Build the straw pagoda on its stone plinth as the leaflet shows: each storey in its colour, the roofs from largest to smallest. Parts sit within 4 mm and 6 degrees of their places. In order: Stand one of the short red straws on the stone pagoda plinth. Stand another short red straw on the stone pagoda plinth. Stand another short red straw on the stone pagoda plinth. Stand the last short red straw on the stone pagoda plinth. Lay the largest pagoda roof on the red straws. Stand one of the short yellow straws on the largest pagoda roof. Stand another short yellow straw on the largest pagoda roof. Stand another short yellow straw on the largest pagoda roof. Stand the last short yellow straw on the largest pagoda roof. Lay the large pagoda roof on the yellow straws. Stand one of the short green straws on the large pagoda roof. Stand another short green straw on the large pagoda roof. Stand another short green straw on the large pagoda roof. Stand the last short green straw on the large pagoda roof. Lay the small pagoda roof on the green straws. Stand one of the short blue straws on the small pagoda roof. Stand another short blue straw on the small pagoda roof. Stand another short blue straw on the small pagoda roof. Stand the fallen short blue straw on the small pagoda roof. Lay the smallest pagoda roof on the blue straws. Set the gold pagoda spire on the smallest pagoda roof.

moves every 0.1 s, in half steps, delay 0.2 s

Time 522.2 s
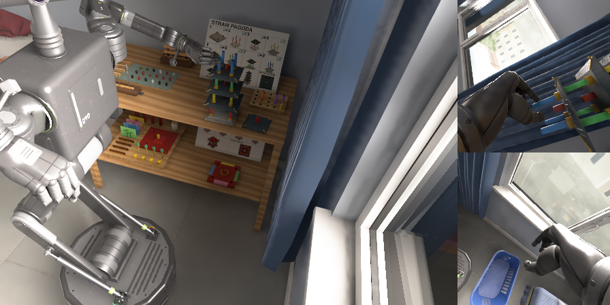C545 R426633349501600499599499484023t515520625i515573625m507544574r490540566l478539559e334614327 L498676560598520510488508599022t513489625i517451625m506455564r490458557l479459552e380634572

hold
hold
hold
hold
hold
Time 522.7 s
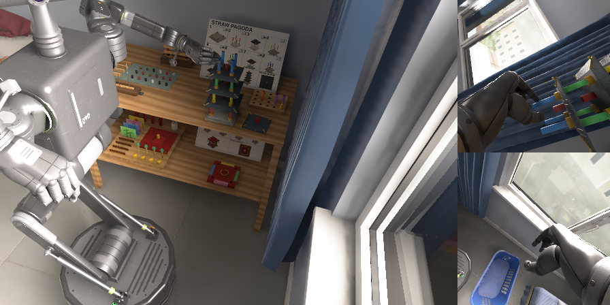C545 R426633349501600499599499484023t515520625i515573625m507544574r490540566l478539559e334614327 L498676560598520510488508599022t513490625i517451625m506455564r490458557l479459552e380634572

hold
hold
hold
hold
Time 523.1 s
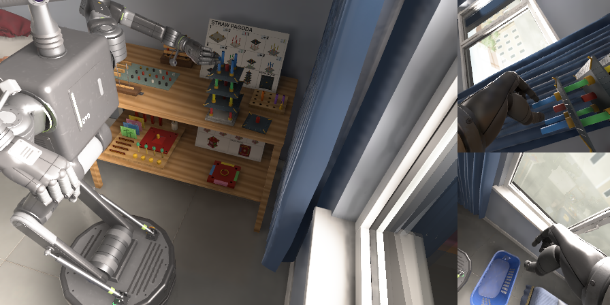C545 R426633349501600499599499484023t515520625i515573625m507544574r490540566l478539559e334614327 L498676560598520510488508599022t513489625i517451625m506455564r490458557l479459552e380634572

hold
hold
hold
hold
hold
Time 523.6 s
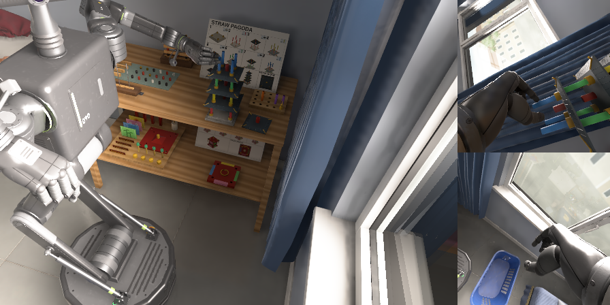C545 R426633349501600499599499484023t515520625i515573625m507544574r490540566l478539559e334614327 L498676560598520510488508599022t513489625i517451625m506455564r490458557l479459552e380634572

hold
hold
hold
hold
hold
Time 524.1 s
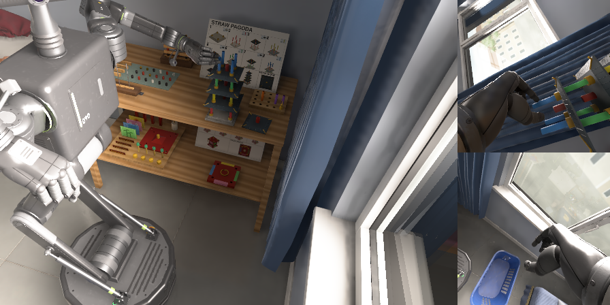C545 R426633349501600499599499484023t515520625i515573625m507544574r490540566l478539559e334614327 L498676560598520510488508599022t513489625i517451625m506455564r490458557l479459552e380634572

hold
hold
hold
hold
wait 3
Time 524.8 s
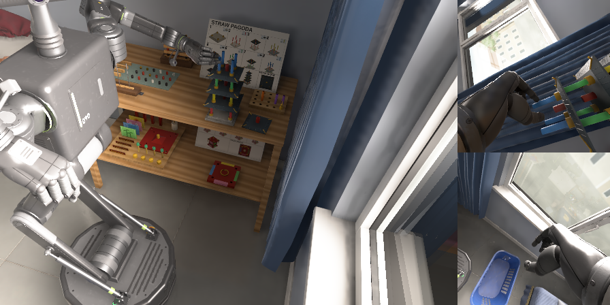C545 R426633349501600499599499484023t515520625i515573625m507544574r490540566l478539559e334614327 L498676560598520510488508599022t513490625i517451625m506455564r490458557l479459552e380634572

hold
hold
hold
hold
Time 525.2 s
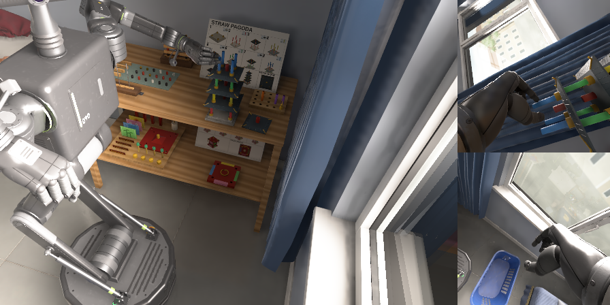C545 R426633349501600499599499484023t515520625i515573625m507544574r490540566l478539559e334614327 L498676560598520510488508599022t513489625i517451625m506455564r490458557l479459552e380634572

hold
hold
hold
hold
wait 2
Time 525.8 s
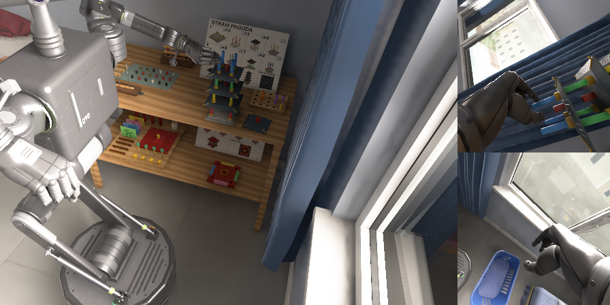C545 R426633349501600499599499484023t515520625i515573625m507544574r490540566l478539559e334614327 L498676560598520510488508599022t513489625i517451625m506455564r490458557l479459552e380634572

hold
hold
hold
hold
hold
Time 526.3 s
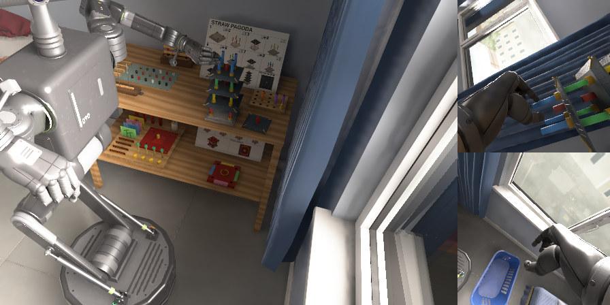C545 R426633349501600499599499484023t515520625i515573625m507544574r490540566l478539559e334614327 L498676560598520510488508599022t513489625i517451625m506455564r490458557l479459552e380634572

hold
hold
hold
hold
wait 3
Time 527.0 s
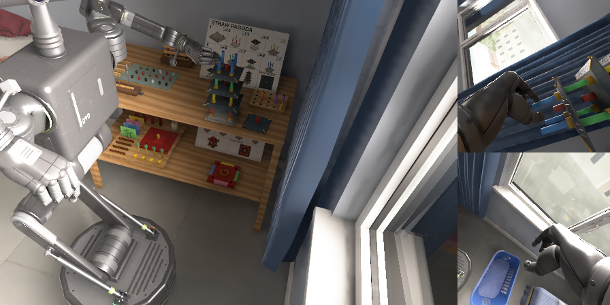C545 R426633349501600499599499484023t515520625i515573625m507544574r490540566l478539559e334614327 L498676560598520510488508599022t513489625i517451625m506455564r490458557l479459552e380634572

hold
hold
hold
hold
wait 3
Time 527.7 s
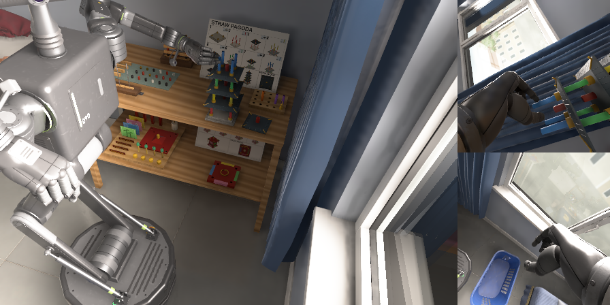C545 R426633349501600499599499484023t515520625i515573625m507544574r490540566l478539559e334614327 L498676560598520510488508599022t513489625i517451625m506455564r490458557l479459552e380634572

hold
hold
hold
hold
hold
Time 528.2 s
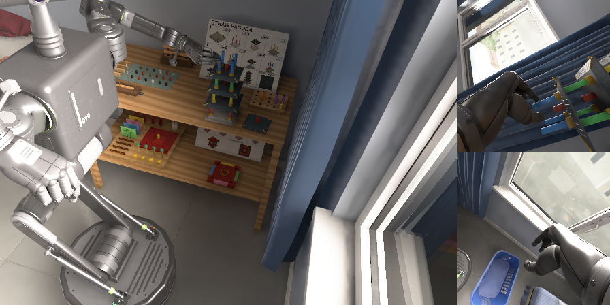C545 R426633349501600499599499484023t515520625i515573625m507544574r490540566l478539559e334614327 L498676560598520510488508599022t513489625i517451625m506455564r490458557l479459552e380634572

hold
hold
hold
hold
hold
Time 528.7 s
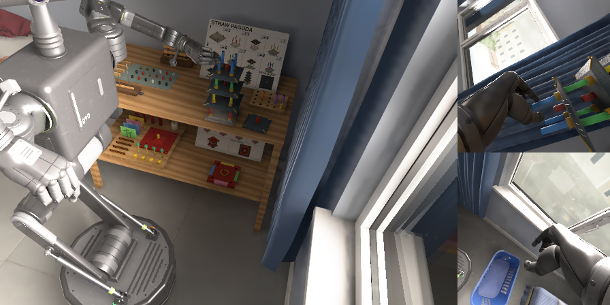C545 R426633349501600499599499484023t515520625i515573625m507544574r490540566l478539559e334614327 L498676560598520510488508599022t513489625i517451625m506455564r490458557l479459552e380634572

hold
hold
hold
hold
L500498496
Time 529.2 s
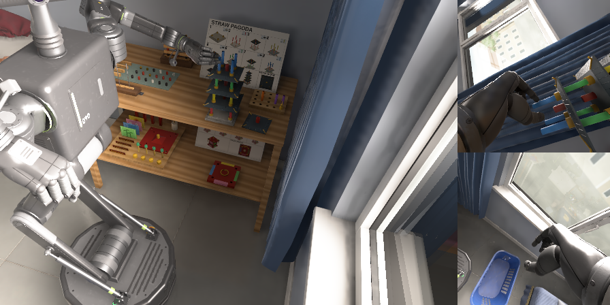C545 R426633349501600499599499484023t515520625i515573625m507544574r490540566l478539559e334614327 L498676560598520510488508599022t513489625i517451625m506455564r490458557l479459552e380634572

L500498494
L493496492
L484494491
L470490490
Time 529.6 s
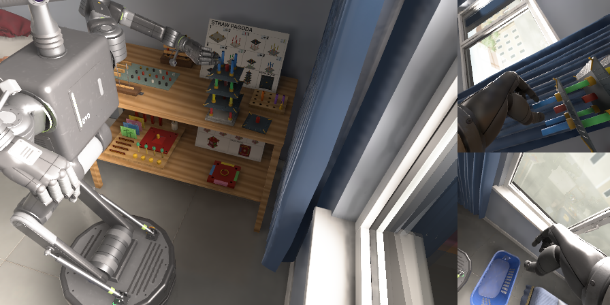C545 R426633349501600499599499484023t515520625i515573625m507544574r490540566l478539559e334614327 L498676560598520510488508599022t513490625i517451625m506455564r490458557l479459552e380634572

L462488489501500502500
L467488491504504509500
L479488491504510518500
R504500499501500502500 L488488490507514525500
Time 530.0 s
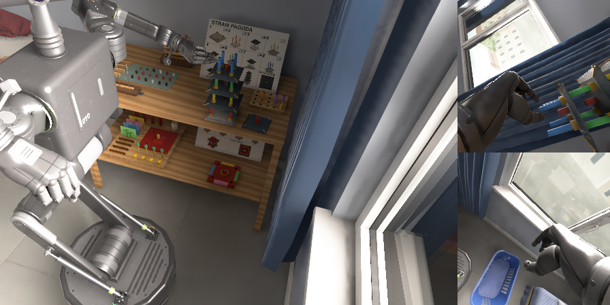C545 R426633349501600499599499484023t515520625i515573625m507544574r490540566l478539559e334614327 L491674558597521510488507599022t513490625i517451625m506455564r490458557l479459552e375632569

L491488486509516531500
L495488481510516533500
L497488475510516533500
L499488470510516533500
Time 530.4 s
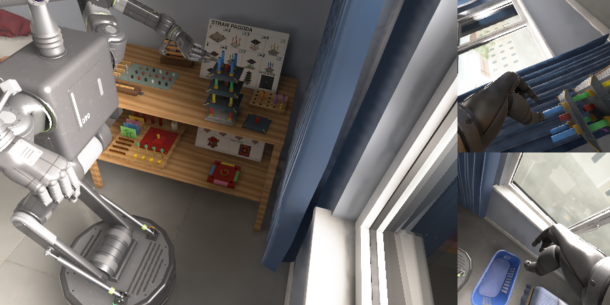C545 R426633349500600500599500484023t515520625i515573625m507544574r490540566l478539559e334614327 L488672555592539502498500600022t513490625i517451625m506455564r490458557l479459552e377617569

L504488466510516533500
L509490467509516531500
L510490469509516531500
L508492471509516529500
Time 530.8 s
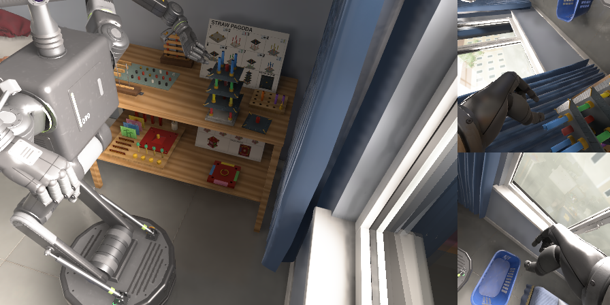C545 R426633349500600500599500484023t515520625i515573625m507544574r490540566l478539559e334614327 L487671549580559496510494599022t513489625i517451625m506455564r490458557l479459552e388600568

L507494474510514526500
L505494479508510521500
L503494486506508515500
L502496493
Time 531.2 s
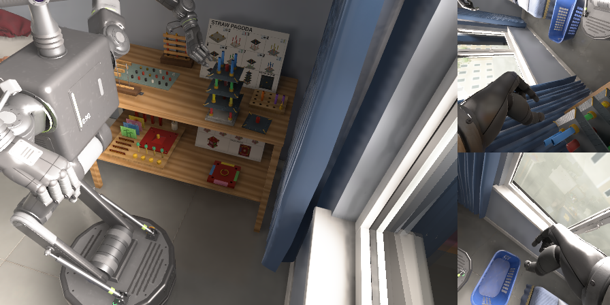C545 R426633349500600500599500484023t515520625i515573625m507544574r490540566l478539559e334614327 L488671543566574492522490597022t513489625i517451625m506455564r490458557l479459552e400590565

hold
hold
hold
hold
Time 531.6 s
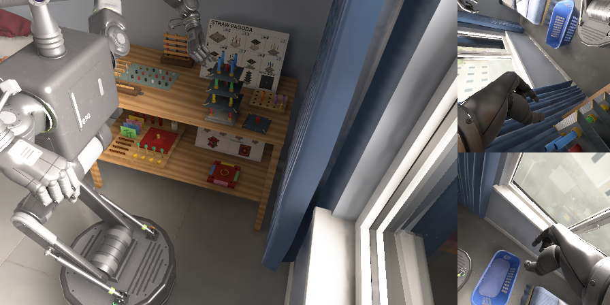C545 R426633349500600500599500484023t515520625i515573625m507544574r490540566l478539559e334614327 L488670542563578492525490596022t513489625i517451625m506455564r490458557l479459552e403587564

L503500497498500501500
L503502492495502504500
L505506485492506507500e508522514
L507508480488510509500e509540524
L510512475487514511500e515556533
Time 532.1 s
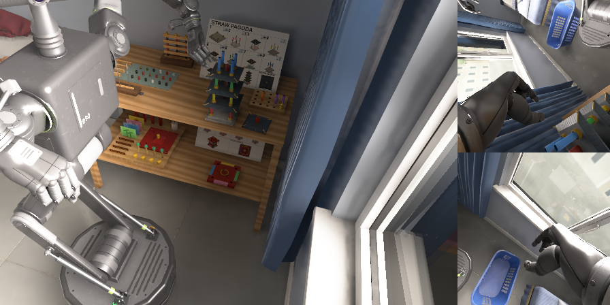C545 R426633349500600500599500484023t515520625i515573625m507544574r490540566l478539559e334614327 L488670541562578490526492596022t513489625i517451625m506455564r490458557l479459552e404587565

L513516472487518516500e524566536
L515518466488520519500e535574536
L517518466489522521500e542582533
L518518463492522524500e556590528
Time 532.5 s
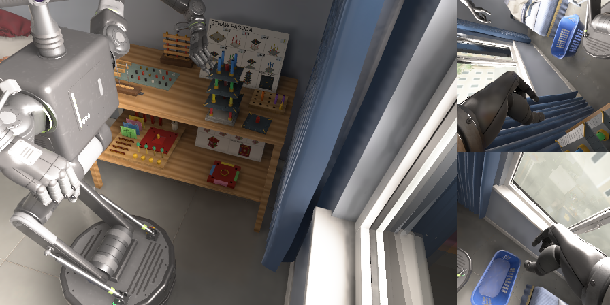C545 R426633349500600500599500484023t515520625i515573625m507544574r490540566l478539559e334614327 L489673536554581478535503594022t513489625i517451625m506455564r490458557l479459552e408598571

L523520464499524526500e565592520
L530518465505522526500e576586510
L534514466510520526500e579580500
L539510468516518524500
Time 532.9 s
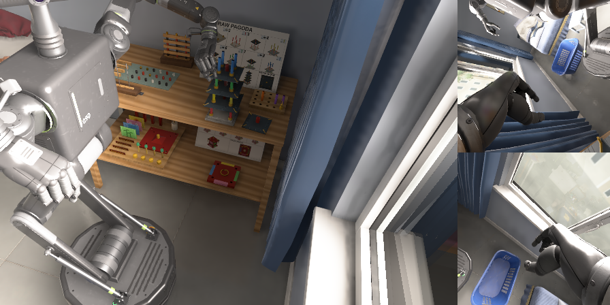C545 R426633349500600500599500484023t515520625i515573625m507544574r490540566l478539559e334614327 L492677529535587466548514586022t513490625i517451625m506455564r490458557l479459552e419616577

L542506469521516522500
L544498469524512519500e586556474
L544494469528508517500e583544466
L541488472526506514500e576530463
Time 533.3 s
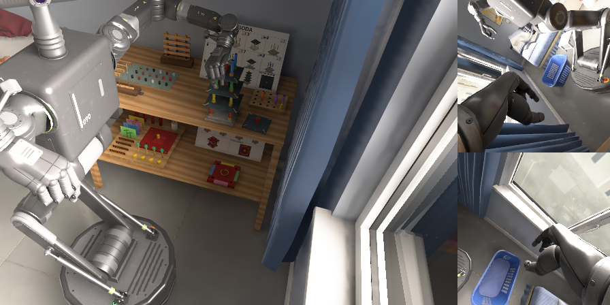C545 R426633349500600500599500484023t515520625i515573625m507544574r490540566l478539559e334615327 L498680523514595472557515581022t513490625i517451625m506455564r490458557l479459552e437632575

L538486475525504510500e568522464
L533484479522500507500
L525486482519500506500
L518488487514500503500
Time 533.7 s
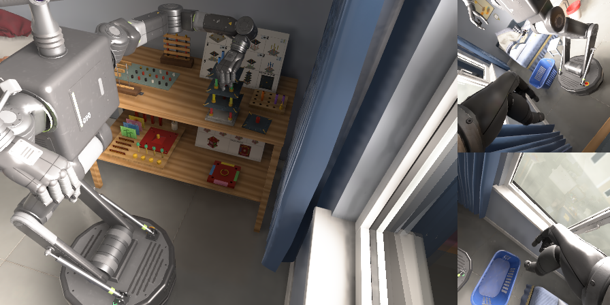C545 R426633349500600500599500484023t515520625i515573625m507544574r490540566l478539559e334614328 L506679518503599489560507580022t513490625i517451625m506455564r490458557l479459552e453640568

L512494491507500502500
L505498496503498501500
hold
hold
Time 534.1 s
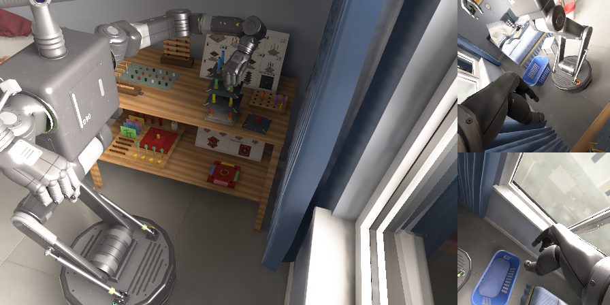C545 R426633349500600500599500484023t515520625i515573625m507544574r490540566l478539559e334615328 L510676515500600500559500580022t513490625i517451625m506455564r490458557l479459552e460641563

hold
hold
B502507500
B506518500
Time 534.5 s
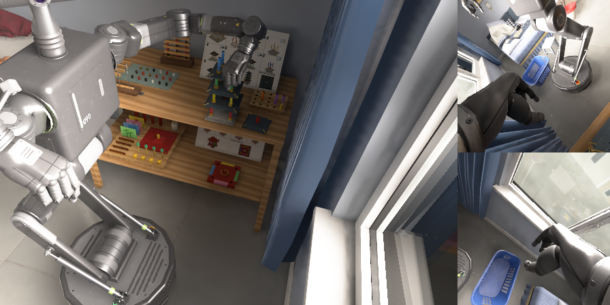C545 R426633349500600500599500484023t515520625i515573625m507544574r490540566l478539559e334615328 L510676515500600500559500581022t513490625i517451625m506455564r490458557l479459552e460641563

L505500502 B511532501
B516543501
L511506511 B519552501
B520556500
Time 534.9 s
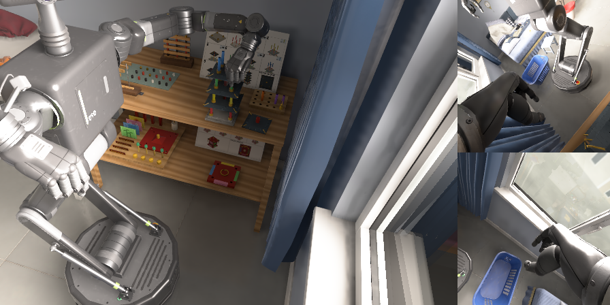C545 R430633356501600500599499484023t515520625i515573625m507544574r490540566l478539559e338614333 L515676522501600500559499581022t513489625i517451625m506455564r490458557l479459552e464641569

B520558501
B519556501
B517550501
B515543500
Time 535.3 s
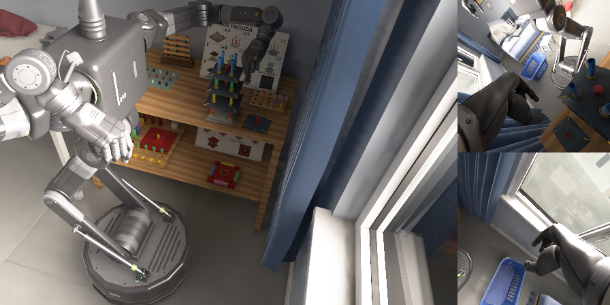C545 R446633379500600500599500485023t515520625i515573625m507544574r490540566l478539559e352615354 L530677545500600500559500581022t513490625i517451625m506455564r490458557l479459552e478641590

B511532500
B507519500
hold
hold
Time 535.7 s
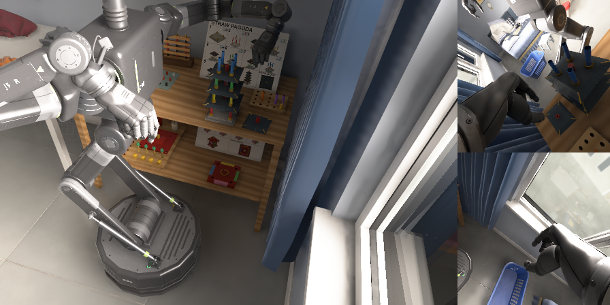C545 R456633394500600499599500485023t515520625i515573625m507544574r490540566l478539559e362615370 L540677561500600500558500581022t513490625i517451625m506455564r490458557l479459552e488641606

hold
hold
hold
hold
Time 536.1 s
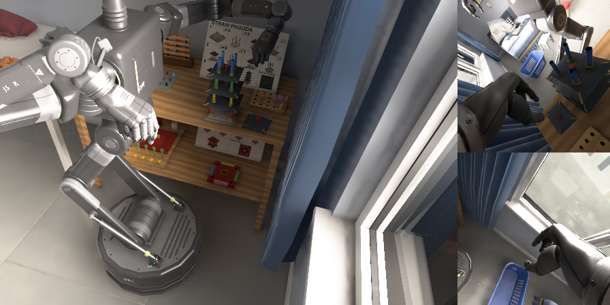C545 R455633392501600500599499484023t515520625i515573625m507544574r490540566l478539559e363615372 L539676559500600500559500581022t513490625i517451625m506455564r490458557l479459552e489641608

hold
hold
hold
Lt500499500i500499501m500500501r500500501l500500501
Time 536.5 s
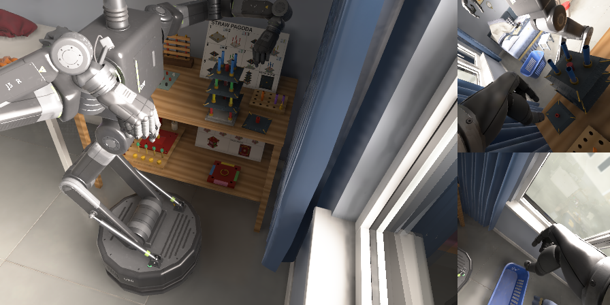C545 R456633394500600500599500485023t515520625i515573625m507544574r490540566l478539559e364615371 L540677560500600500559500581022t513490625i517451625m506455564r490458557l479459552e489641608

Lt501495499i499492501m500501505r500500503l501502503
Lt501494499i498487500m500501507r500501504l501502505
Lt501500499i498483501m500501507l500501505
Lt501508500i498477501m500500502r500500502
